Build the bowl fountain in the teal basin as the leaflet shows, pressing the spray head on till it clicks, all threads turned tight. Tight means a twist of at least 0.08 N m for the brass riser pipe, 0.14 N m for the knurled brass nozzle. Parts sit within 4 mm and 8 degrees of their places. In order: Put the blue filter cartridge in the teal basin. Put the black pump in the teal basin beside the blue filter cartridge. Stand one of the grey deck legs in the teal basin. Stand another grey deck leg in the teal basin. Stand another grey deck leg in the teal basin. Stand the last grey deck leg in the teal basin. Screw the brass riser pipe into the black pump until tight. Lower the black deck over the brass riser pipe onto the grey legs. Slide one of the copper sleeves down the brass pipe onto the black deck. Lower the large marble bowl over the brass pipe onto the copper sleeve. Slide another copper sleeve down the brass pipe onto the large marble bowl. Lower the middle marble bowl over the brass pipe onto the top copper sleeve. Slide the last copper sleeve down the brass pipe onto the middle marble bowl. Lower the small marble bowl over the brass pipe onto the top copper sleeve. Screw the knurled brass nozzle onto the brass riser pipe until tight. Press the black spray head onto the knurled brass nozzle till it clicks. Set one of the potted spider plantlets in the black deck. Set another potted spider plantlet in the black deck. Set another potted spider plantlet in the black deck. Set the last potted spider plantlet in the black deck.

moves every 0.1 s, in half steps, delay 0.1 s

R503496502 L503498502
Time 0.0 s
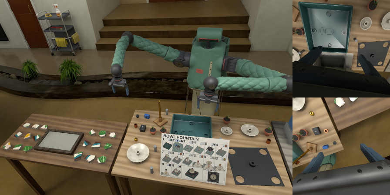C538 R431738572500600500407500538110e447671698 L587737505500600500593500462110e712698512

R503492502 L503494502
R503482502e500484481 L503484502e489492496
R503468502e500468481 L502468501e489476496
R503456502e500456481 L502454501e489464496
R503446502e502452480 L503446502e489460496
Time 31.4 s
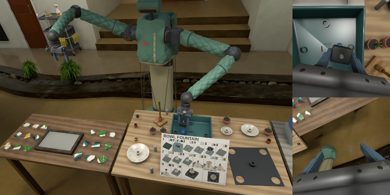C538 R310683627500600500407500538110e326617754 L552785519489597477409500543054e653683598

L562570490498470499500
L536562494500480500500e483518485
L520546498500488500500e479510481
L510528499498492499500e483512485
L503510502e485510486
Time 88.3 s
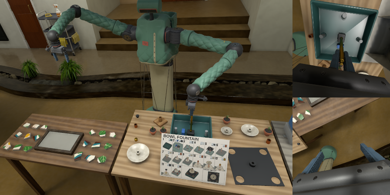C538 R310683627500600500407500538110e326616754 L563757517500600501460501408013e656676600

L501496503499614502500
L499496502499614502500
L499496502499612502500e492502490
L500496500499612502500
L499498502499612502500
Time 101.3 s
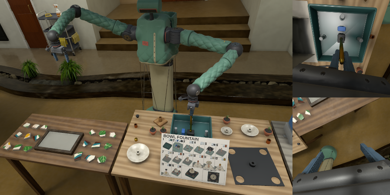C538 R310683627500600500407500538110e326616754 L564758517500600500548500588013e656676601

L501498503500610500500e490500489
L501498503499610502500
L499498502499608502500
L499498502499596502500e491500488
L500498500499578502500
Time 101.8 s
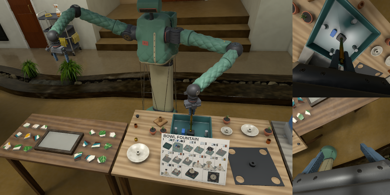C538 R310683627500600500407500538110e326615753 L563758517500600500600500508014e656676601

L500498500499544502500
L499498502499516502500
hold
hold
L501498503499502502514
hold
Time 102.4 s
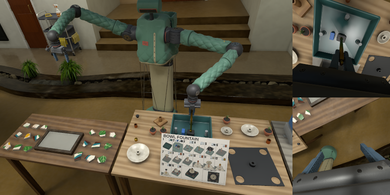C538 R310683627500600500407500538110e326616754 L563758517501600500598499481013e656675600

hold
hold
hold
hold
L501476503
L501454503
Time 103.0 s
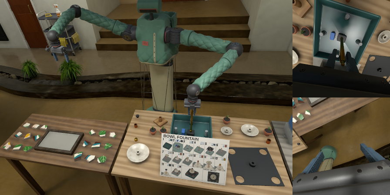C538 R310683627500600500407500538110e326616754 L563758517500600500598500480027e656675601

L501434503
L503424502500498500500
L516428493503488499500e492480493
L537444480507474500500
L565478461512456500500
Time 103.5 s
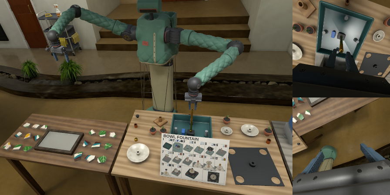C538 R310683627500600500407500538110e326616754 L565743517500600500599500484027e658672602

L586514449513444501535
L593536445517434503500
L589544448519430504500
L579548453518428506500e479512481
L570544456514428508500e483514478
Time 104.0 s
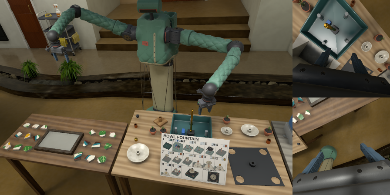C538 R310683627500600500407500538110e326616753 L585746504495599513594500534062e657674602

L564542459513428510500e484514484
L561542459512428512500
L559542458510426515500
L558544457509426517500
L555544458506430517500
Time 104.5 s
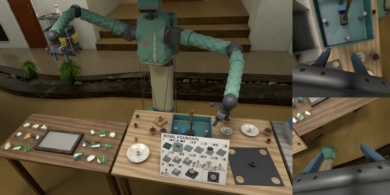C538 R310683627500600500407500538110e326616754 L602758492474595516553500585062e656678601

L556542456504430516500
L557542455500428516500
L555544454497428517500e495520497
L558546453494426518500e499524502
L559544451493426519500e497526501
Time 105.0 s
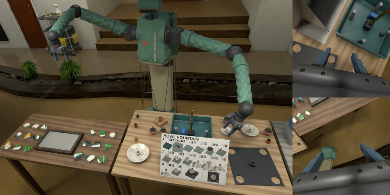C538 R310683627500600500407500538110e326616754 L617771479455589496490499600062e657684602

L563548452492426518500
L566548446488426516500
L572558445486426512500
L575558444484428511500
L579562445485430510500
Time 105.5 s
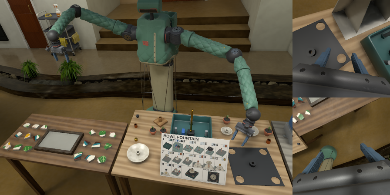C538 R310683627500600500407500538110e326616754 L634785465457581459431499572062e658690604

L578564446484436507500
L570562453486446504500
L555550465487460502500
L537532477493476500500
L520518489496486500500
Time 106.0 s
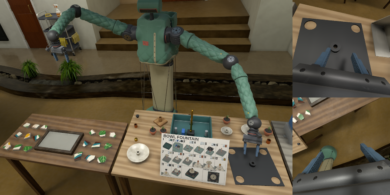C538 R310683627500600500407500538110e326616753 L654802452480572434404499528062e651702600

L508504495
hold
hold
L498496503
hold
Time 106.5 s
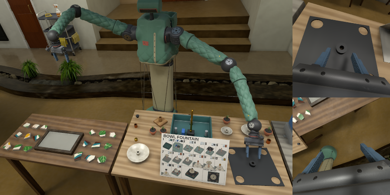C538 R310683627500600500407500538110e326616754 L657805450484571431402499522062e649705598

hold
L496494502
hold
L496492502
hold
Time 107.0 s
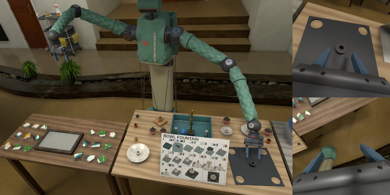C538 R310683627500600500407500538110e326616754 L657805449484571431402499522062e648705598

hold
hold
L496506491
L493518477498498499500
L487528471
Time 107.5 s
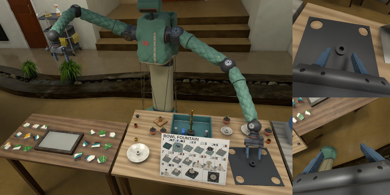C538 R310683627500600500407500538110e326616754 L656806448484571431402500522062e647706597

L491526472
L493520480
L494510490
L497502501
hold
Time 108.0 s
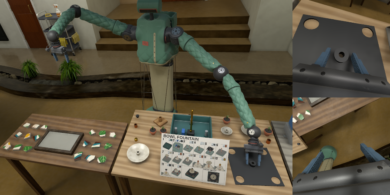C538 R310683627500600500407500538110e326616754 L655813441485571431402500521062e633717590

L500494504500500500469
hold
L495494504
hold
hold
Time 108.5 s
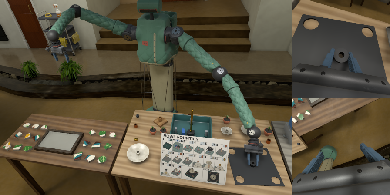C538 R310683627500600500407500538110e326616754 L655813441485570431402500521039e631719589

hold
hold
hold
L499472506
L501448510500502500500
L507418527500508500500e561432522
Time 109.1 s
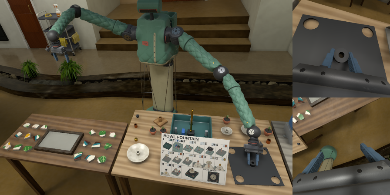C538 R310683627500600500407500538110e326616754 L655811441485571431402500521039e633717590

L508402549499514502500e583418540
L512392570499520502500
L506390585500526500500
L502390594500532500500
L495394599499534502500
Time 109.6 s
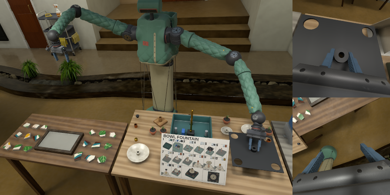C538 R311683628500600500407500538110e326616754 L657787457474571435407500537039e658695605

L488400602499536502500
L480404604500538500500
L473402609500542500500
L464404609499544502500
L455410608499544502500
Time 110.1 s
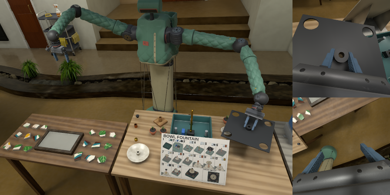C538 R310683627500600500407500538110e326616753 L652764484453571447425500566039e678681630

L444412606499544502500
L435418603499546502500
L425422600500546500500
L413428597500546500500
L403436589502546501500e507500516
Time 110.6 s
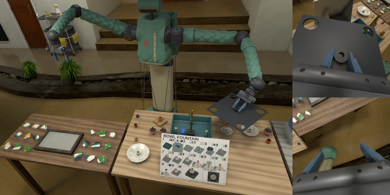C538 R310683627500600500407500538110e326616753 L636744510436571470458500591039e686674648

L392446578501546503500e500506496
L380452566499544502500e494508478
L372464552499542502500e485508459
L365474539500542500500
L366486518500540500500
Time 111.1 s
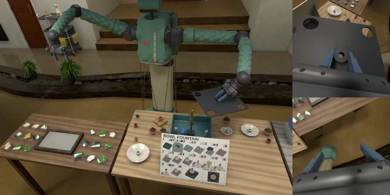C538 R310683627500600500407500538110e326616753 L606733527429571497495500600039e686674649

L365496501500536500500
L366508484501532503500
L376516471501530503500
L396518464499524502500e432520388
L417516463498516499500
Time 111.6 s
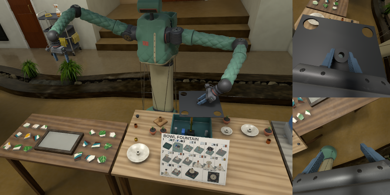C538 R310683627500600500407500538110e326616753 L573736524431570519526499597039e675679626

L440510472498510499500
L464506486500506500500
L483500493499504502500
L494496499
hold
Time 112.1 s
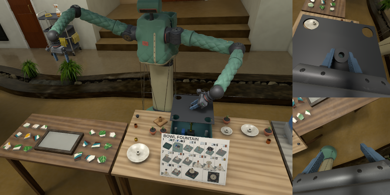C538 R310683627500600500407500538110e326616754 L562739518433570524533500594039e666682612

hold
hold
hold
L501494503
L502494504
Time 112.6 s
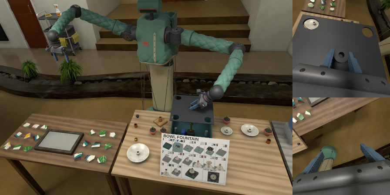C538 R310683627500600500407500538110e326616754 L561740518433570524533500594039e665682612

hold
hold
hold
L501504503
L502512501
L502514501
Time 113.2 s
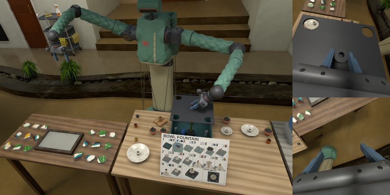C538 R310683627500600500407500538110e326616754 L562740518433570524533500594039e665682612

L501512503
L501514503
L501512503
L501514503
L501516503
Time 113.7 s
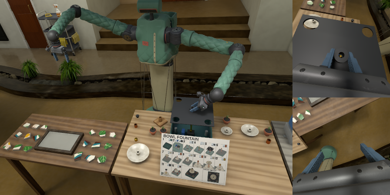C538 R310683627500600500407500538110e326616754 L562745518433570524533500594039e665683611

L500524504
L500532504
L501546503
L499558502
L499572502e476522474
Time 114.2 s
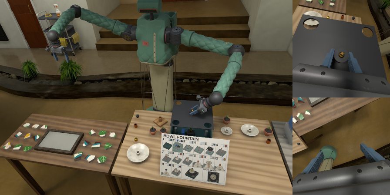C538 R310683627500600500407500538110e326616754 L562754518433570524533500594039e664685610

L501578503e476520474
L501586503
L501584503
L501576503
L500570504
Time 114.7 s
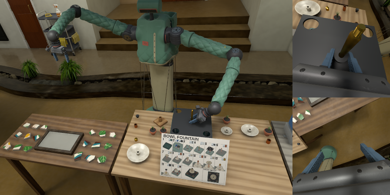C538 R310683627500600500407500538110e326616754 L562776518433570524533500594039e660691607

L501556503
L501544503
L499530502
L500522504
L501514503
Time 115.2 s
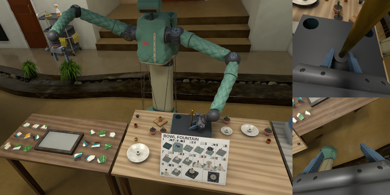C538 R310683627500600500407500538110e326616754 L562792518433570524533500594039e657697604

L501510503
hold
hold
hold
L499498502500500500515
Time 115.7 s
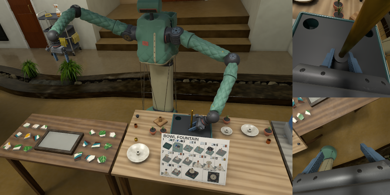C538 R310683627500600500407500538110e326616754 L562795518433570524533500594039e656698603

hold
hold
hold
hold
hold
L513484498
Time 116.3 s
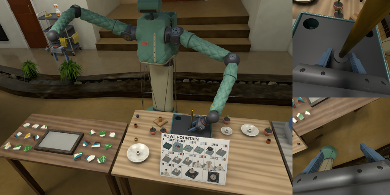C538 R310683627500600500407500538110e326616753 L562795518433570524533500594054e656699603

L529466494
L547446488500498500500e508478502
L556432491500496500496
L556416512500494500500
L547414542500490500500
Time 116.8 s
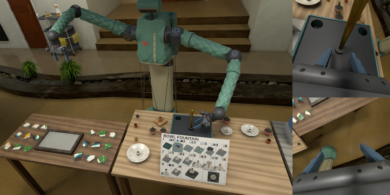C538 R310683627500600500407500538110e326616754 L572783516433570522531500595054e660694606

L531434577500486500500
L518464603500482500500
L507498618500480500500
L503526618500478500500
L498552613500478500500
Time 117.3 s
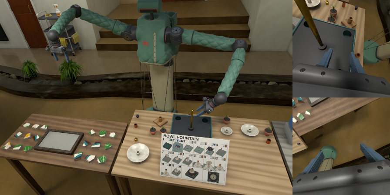C538 R310683628500600500407500538110e326616754 L578774539430571512516500599050e676683628

L499568604500480500500
L500582595500482500500
L502584580500484500500
L503580562500486500500
L503568546500490500500
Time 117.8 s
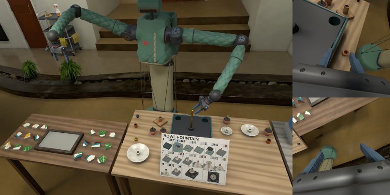C538 R310683627500600500407500538110e326616753 L578794563430571500499500600050e683679640

L502546529
L501526517500498500500
L501512510
hold
hold
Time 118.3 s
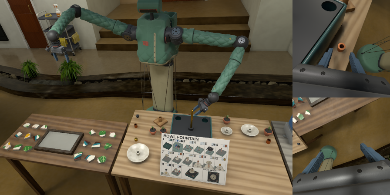C538 R310683627500600500407500538110e326616753 L579803568430571497496500600050e683681640

hold
L484512500
L469526501
L461534500
L463534499
L469528501
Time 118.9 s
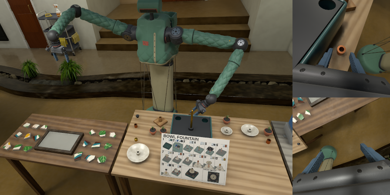C538 R310683627500600500407500538110e326616753 L574808568430571497496500600050e680685635

L480518502e484516472
L491506504
L497498501
hold
L499498502500498500469
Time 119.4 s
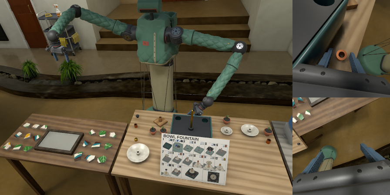C538 R310683627500600500407500538110e326616753 L569813568430571497496500600050e678688631

hold
hold
hold
hold
hold
